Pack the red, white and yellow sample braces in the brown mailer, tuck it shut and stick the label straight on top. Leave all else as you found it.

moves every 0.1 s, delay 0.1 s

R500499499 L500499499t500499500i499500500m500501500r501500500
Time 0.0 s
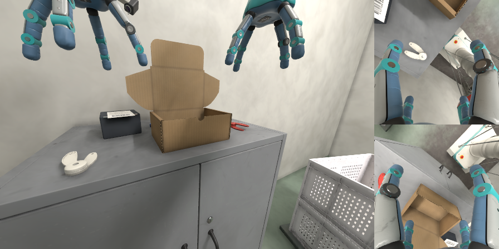C515 R535487324500600500405500469126t500427623i572500623m500572623r428500623e604436298 L462488306500600501595499530126t500573623i573500623m500427623r427500623e402452268 E483515

R501498505500499500500 L500496503500499500500t500491500i491500500m500509500r509500500
R502497513501497500500 L501493509500498499500t500488500i488500500m500512500r512500500e505489498
R503496524502495500500 L501489515499496498500t500489500i489500500m500511500r511500500e509486499
R504495534503492500500 L501485519499495497500t500492500i489500500m500511500r511500500
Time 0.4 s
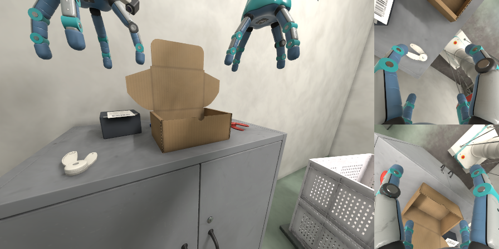C515 R536487328500600501406500466126t500427623i572500623m500572623r428500623e603437299 L462487309501600500595499532112t500563623i563500624m500437624r437500624e404450268 E483515

R504495543504487499500 L501486518499496498500t500494500i490500500m500510500r510500500
R504494550505483498500 L501489515499497498500t500495500i496500500m500504500r504500500
R506493553506481498500 L501492509t500495500i496500500m500504500r504500500
R506492554507480498500 L501496502500499500500t500500501i491500500m500509500r509500500
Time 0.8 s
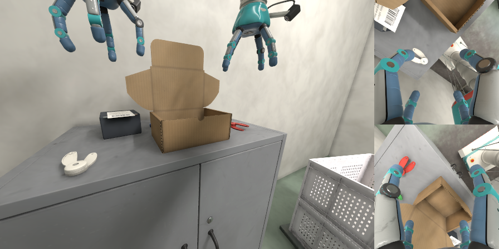C515 R537485348500600506415504447126t500427623i572500623m500572623r428500623e598439303 L462482316505600498593496538095t500555624i554500624m500446624r446500624e409448269 E483515

R506492555507479497500 L500498499t500486500i471500496m500529496r529500496
R505493554507480497500 Lt500499500i499500500m500501500r501500500
R504493550506483497500 Lt500500499i508500500m500492500r492500500
R504494544505487497500
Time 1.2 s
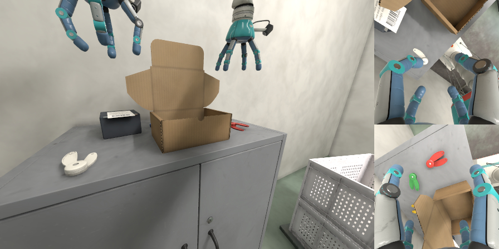C515 R540482373501599515434512425126t500427623i572500623m500572623r428500623e588442310 L462482316505600498592496538075t500548624i540500623m500460623r460500623e410448269 E483515

R504494533504491498500
R503495524503494499500
R502496514
hold
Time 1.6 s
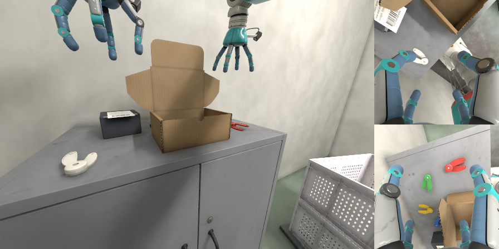C515 R541481386501598520444517418126t500427623i572500623m500572623r428500623e575446314 L462482316505600498592496538089t500551623i551500623m500449623r449500623e410448269 E483515

R500498500501500500500
hold
hold
hold
hold
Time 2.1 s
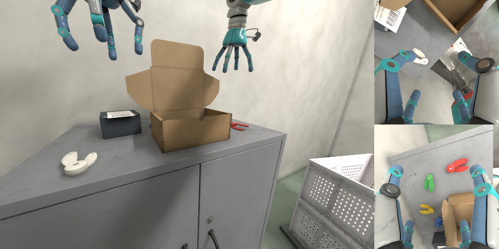C515 R541481387501598520445517419126t500427623i572500623m500572623r428500623e574446314 L462482316505600498592496538089t500551623i551500623m500449623r449500623e410448269 E483515

R501496499 L501497498
hold
hold
hold
R506504493498494498500t500505500i495500500m500495500r505500500
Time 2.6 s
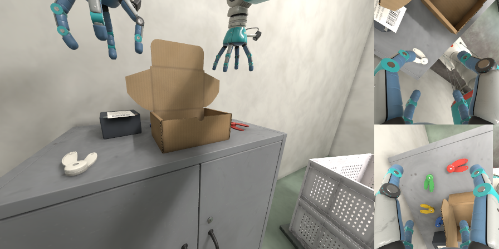C515 R541480387501598520445517419126t500427623i572500623m500572623r428500623e574446314 L462481316505600498592496538089t500551623i551500623m500449623r449500623e410447269 E483515

R513510487495487497500t500512500i488500500m500488500r512500500
R518519481491478496500t500512500i489500500m500489500r511500500
R517528480488469495500t500509499i490500499m500490499r510500499
R510541489487462496500t500506499i490500499m500490499r510500499
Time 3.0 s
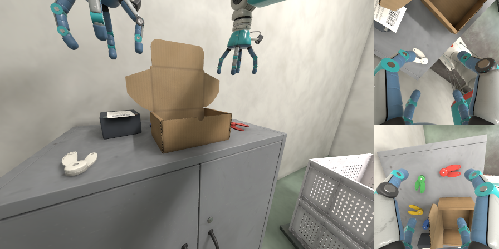C515 R545485383502599514462513409111t500438624i562500624m500562624r438500624e580447314 L462481316505600498592496538089t500551623i551500623m500449623r449500623e410447269 E483515

R502550500488463499500t500505500i496500500m500496500r504500500
R496551511493474501500t500505500i495500500m500495500r505500500
R493545517498487502500t500500501i493500500m500493500r507500500
R496534511500495502500t500511501i473500497m500473497r527500497
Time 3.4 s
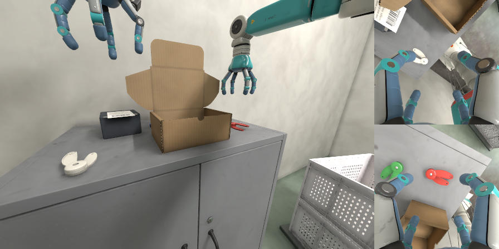C515 R547506382501600499511499401096t500445623i555500623m500555623r445500623e579458317 L462481316505600498592496538089t500551623i551500623m500449623r449500623e410447269 E483515

R499524503t500502500i499500500m500499500r501500500
R501512500500500500500t500501499
hold
Ri506500500m500506500r494500500
